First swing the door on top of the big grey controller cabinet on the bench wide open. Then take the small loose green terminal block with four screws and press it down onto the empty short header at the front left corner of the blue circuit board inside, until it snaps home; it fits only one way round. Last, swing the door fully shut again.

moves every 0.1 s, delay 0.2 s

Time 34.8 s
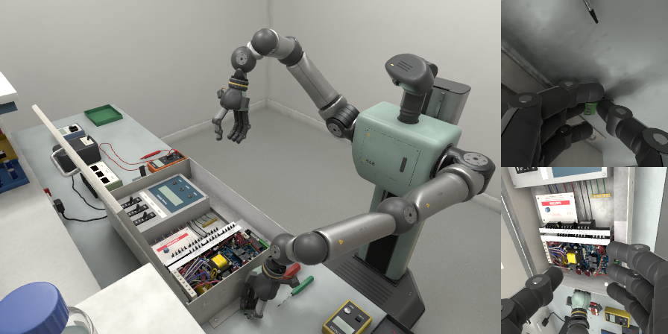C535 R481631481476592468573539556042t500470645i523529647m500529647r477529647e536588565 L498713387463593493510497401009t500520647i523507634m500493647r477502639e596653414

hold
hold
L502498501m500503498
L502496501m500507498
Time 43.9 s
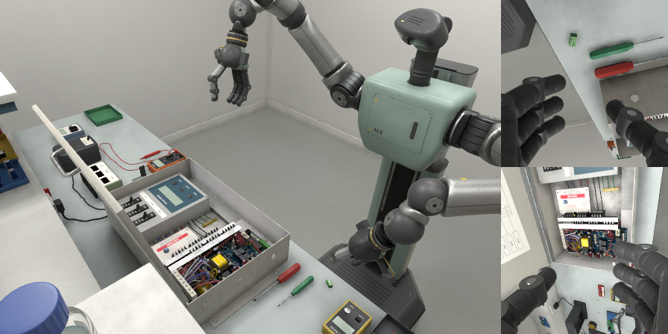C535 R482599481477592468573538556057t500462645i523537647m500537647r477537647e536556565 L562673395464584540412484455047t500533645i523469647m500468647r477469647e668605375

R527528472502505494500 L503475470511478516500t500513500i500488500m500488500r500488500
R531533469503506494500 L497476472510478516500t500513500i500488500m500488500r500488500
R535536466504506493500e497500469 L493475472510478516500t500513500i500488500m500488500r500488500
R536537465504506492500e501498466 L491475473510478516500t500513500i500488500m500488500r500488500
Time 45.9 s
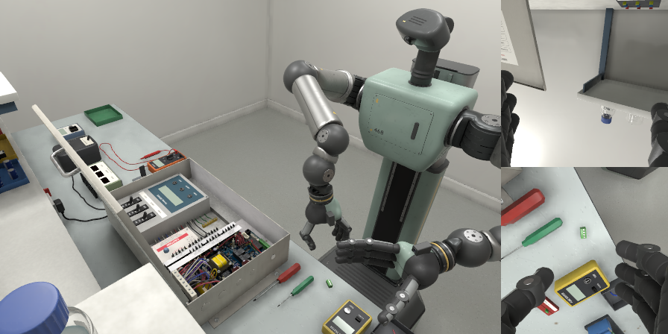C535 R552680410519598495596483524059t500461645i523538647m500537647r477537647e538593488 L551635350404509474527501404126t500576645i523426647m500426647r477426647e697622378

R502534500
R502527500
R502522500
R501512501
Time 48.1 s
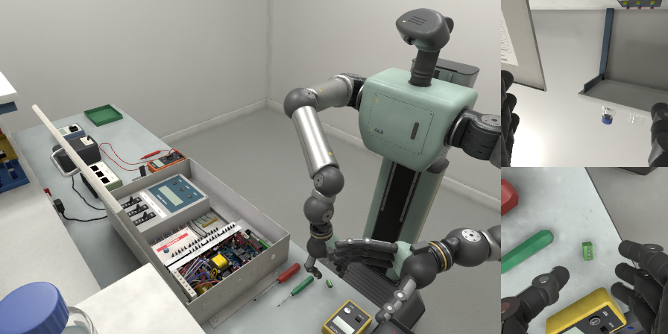C535 R554702408519598494596483523039t500481644i523540647m500537647r477533647e537605484 L550635350404509474527501404126t500576645i523426647m500426647r477426647e696622377

hold
hold
hold
hold
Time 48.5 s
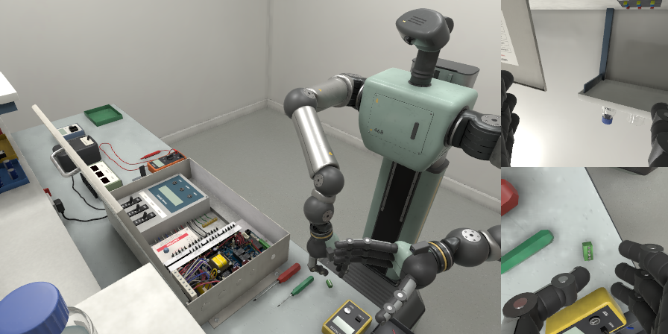C535 R554702408519598494596483523022t500498641i523540647m500537647r477533647e537605484 L550635350404509474527501404126t500576645i523426647m500426647r477426647e696622377

hold
hold
R499499503
hold
R499499502
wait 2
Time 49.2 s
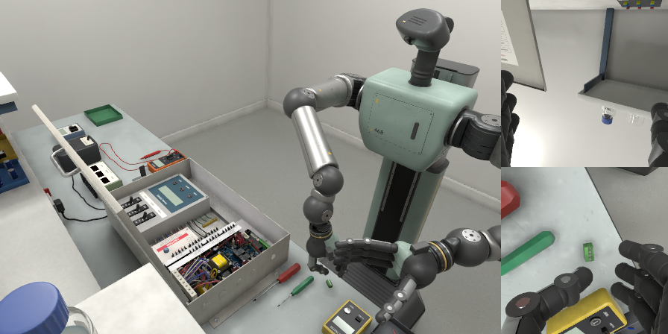C535 R553702408519598494596483523021t500498641i523540647m500537647r477533647e537605485 L550635350404509474527501404126t500576645i523426647m500426647r477426647e696622377

R500511501
R500523500
R500526500
R501523501
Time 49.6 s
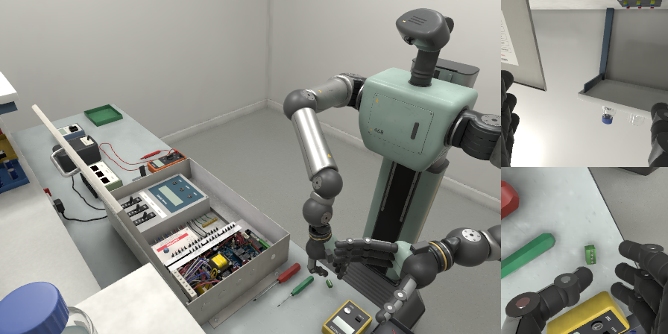C535 R553708408519598494596483523021t500498641i523540647m500537647r477533647e537608484 L550635350404509474527501404126t500576645i523426647m500426647r477426647e696622377

R501518502
R502512502
R502507502
Rt500496503
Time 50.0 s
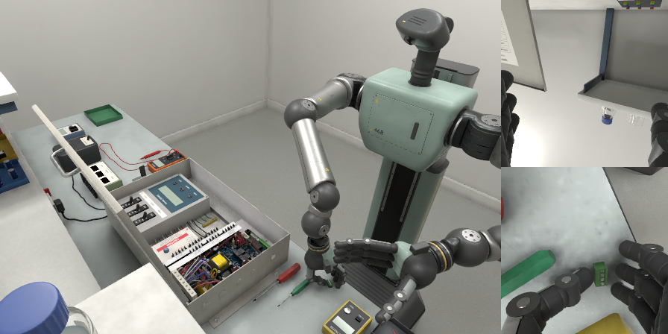C535 R553715408519598494596483523019t500500639i523541646m500537647r477533647e538613482 L550635350404509474527501404126t500576645i523426647m500426647r477426647e696622377

hold
Rt500495503i500500501
R502505503t500494504i500499501
R501502504t500493504
R500498506t500492504i500498501
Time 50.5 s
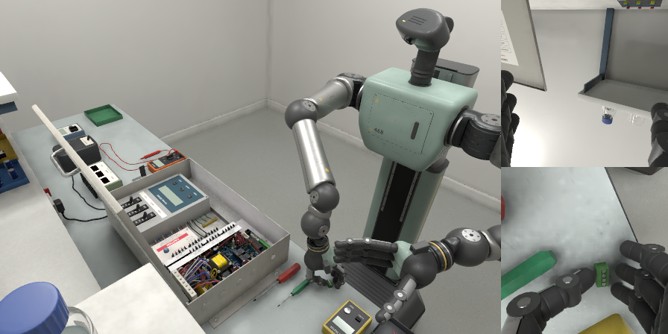C535 R553715408519598494596482523019t500501639i523541646m500537647r477533647e538613482 L550635350404509474527501404126t500576645i523426647m500426647r477426647e696623377

R500498506
Rt500499501i500501500
Rt500500501
Rt500501501
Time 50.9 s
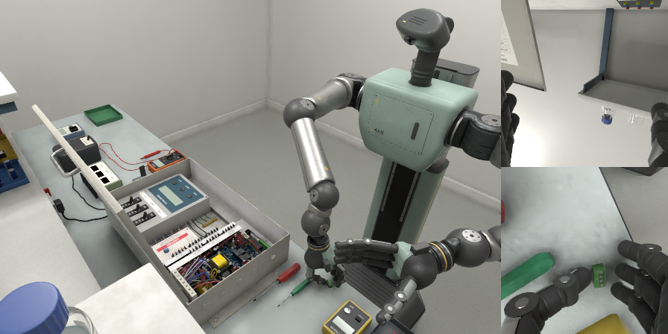C535 R554714409519598494596482524022t500497641i523540647m500537647r477533647e537612483 L550635350404509474527501404126t500576645i523426647m500426647r477426647e696623377

Rt500501501
R500500501
R501500500t500499502
Rt500497502
Rt500495503
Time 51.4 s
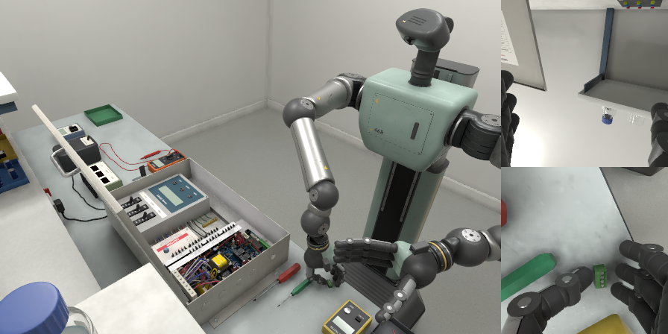C535 R553714409519598494596483523020t500500641i523541647m500537647r477533647e537613483 L550635350404509474527501404126t500576645i523426647m500426647r477426647e696622377

Rt500493502
Rt500492502
Rm500494500
Rt500502498m500496501
Rt500506497m500496501
Rt500508496m500495501
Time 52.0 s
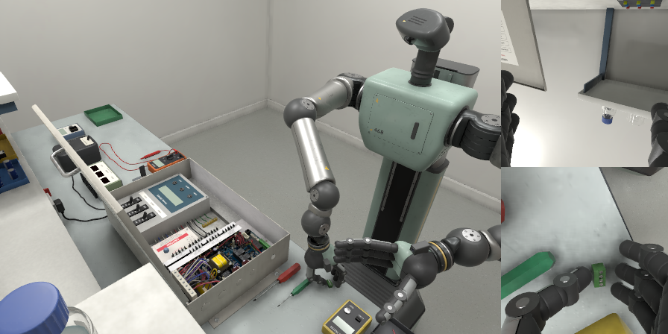C535 R554714408519598494596483523020t500497641i523541647m500535647r477533647e537613483 L550635350404509474527501404126t500576645i523426647m500426647r477426647e696622377

Rt500507496m500495500
Rm500494500
Rm500494500
Rm500494500
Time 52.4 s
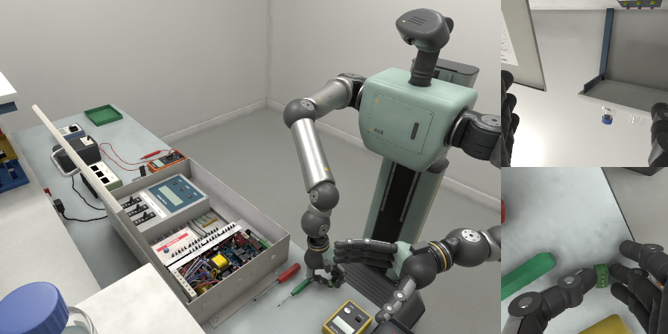C535 R553715408519598494596483523009t500504637i523541647m500530648r477533647e537613483 L550635350404509474527501404126t500576645i523426647m500426647r477426647e696622377

Rm500494499
hold
hold
R500498501
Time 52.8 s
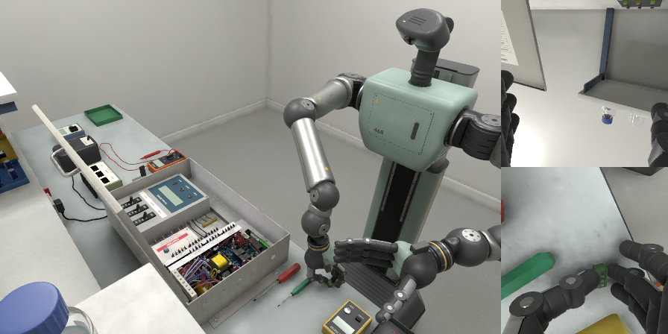C535 R553714408519598494596483523006t500505637i523541647m500528648r477533647e537613483 L550635350404509474527501404126t500576645i523426647m500426647r477426647e696622377

R500495501
R500493502
R500493502
R500495501
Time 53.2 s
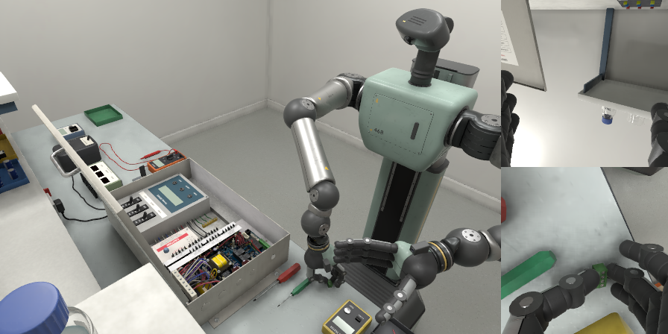C535 R553713408519598494596483523006t500505637i523541647m500528648r477533647e537612483 L550635350404509474527501404126t500576645i523426647m500426647r477426647e696622377

hold
hold
hold
R501492502
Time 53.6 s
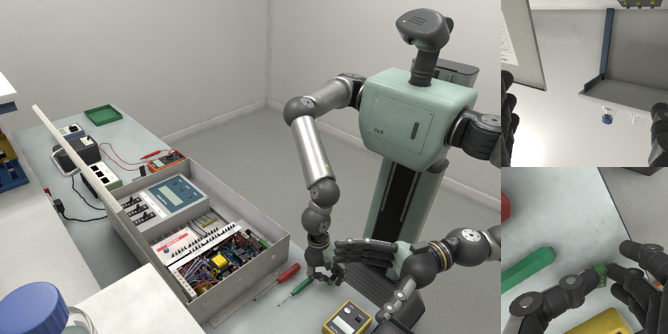C535 R553712408519598494596483523006t500505637i523541647m500528648r477533647e537611483 L550635350404509474527501404126t500576645i523426647m500426647r477426647e696622377

R501484502
R500474502
R498467503
R491458506500499500500
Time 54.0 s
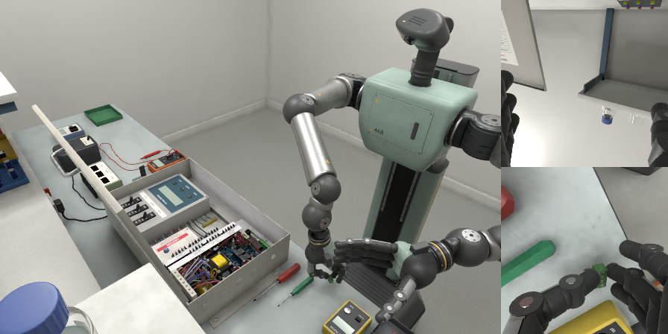C535 R553706408519598494596483523006t500505637i523541647m500528648r477533647e537607484 L550635350404509474527501404126t500576645i523426647m500426647r477426647e696622377

R484452509500497500500e499468511
R478449512500496500500
R473450514500495499500
R463464518501491499500
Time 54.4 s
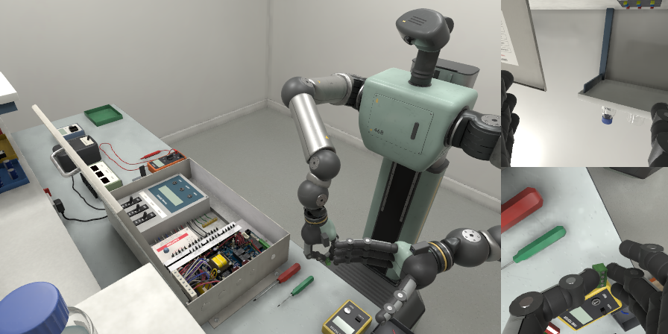C535 R547686411519598495595483527006t500505637i523541647m500528648r477533647e535594490 L550635350404509474527501404126t500576645i523426647m500426647r477426647e696622377

R453481522501486500500
R448493525501483500500
R447498525501482499500
R448500525501482499500
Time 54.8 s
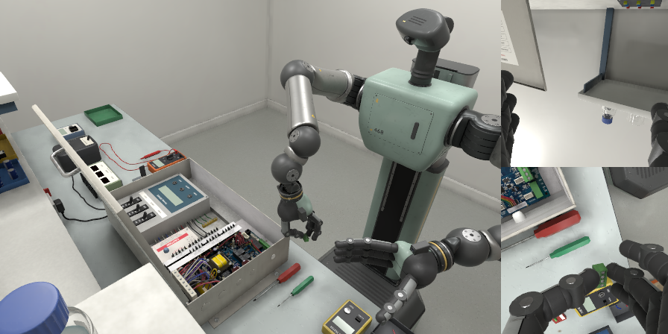C535 R527675420520598500588482544006t500505637i523541647m500528648r477533647e535587494 L550635350404509474527501404126t500576645i523426647m500426647r477426647e696623377

R454502522500483500500
R467514517500488501500
R480527511501493501500
R492532506501497500500e496528491
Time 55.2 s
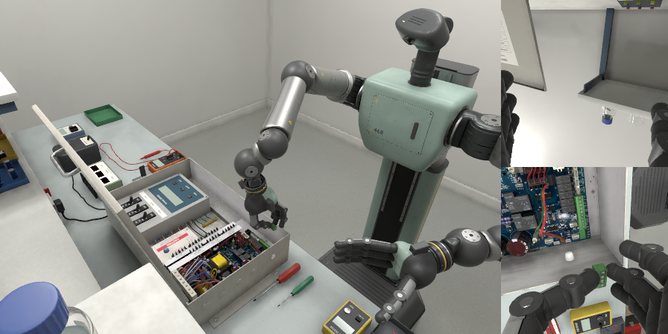C535 R507680430521598506574480564006t500505637i523541647m500528648r477533647e535589493 L550635350404509474527501404126t500576645i523426647m500426647r477426647e696622377

R498530503500499500500e495528493
R500525502e496523495
R501518502e498518495
R502509502e500511496
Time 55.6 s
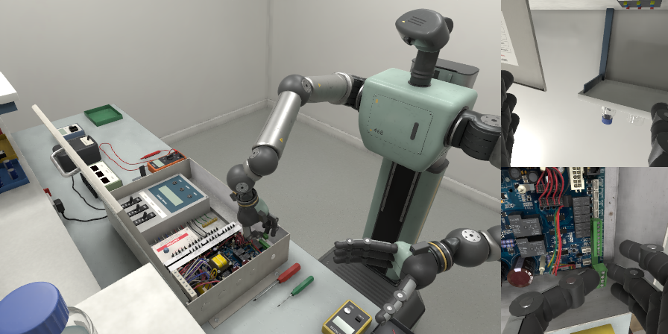C535 R505691430521598507573480565006t500505637i523541647m500528648r477533647e533599490 L550635350404509474527501404126t500576645i523426647m500426647r477426647e696623377

R501502503e501506497
hold
hold
Ri500493500
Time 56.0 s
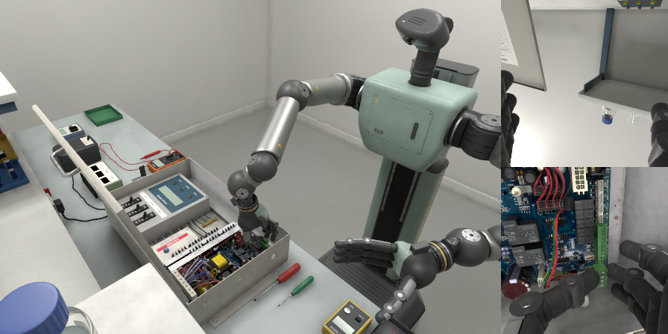C535 R505693430521598507573480565006t500505637i523541647m500528648r477533647e532601490 L550635350404509474527501404126t500576645i523426647m500426647r477426647e696622377

hold
hold
hold
hold
hold
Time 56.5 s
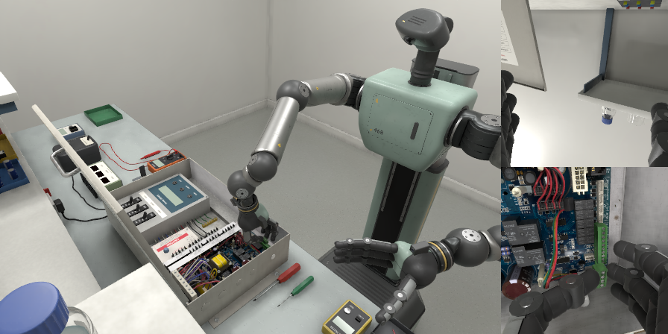C535 R505693430521598507573480565006t500505637i523534647m500528648r477533647e532601490 L550635350404509474527501404126t500576645i523426647m500426647r477426647e696622377

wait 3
R507504499500499498500
R513509497500498496500
R516514497501497495500
R516516497501497495500
R511517498
